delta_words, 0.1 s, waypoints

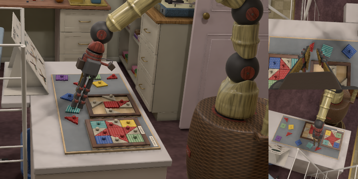R -160 712 1536, -28 96 -9, -32 -1 95, 26. Camera 795, 3 39 92, 100 -8 0

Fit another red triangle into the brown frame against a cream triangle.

R left 8 down 5 near 17 ccw 1
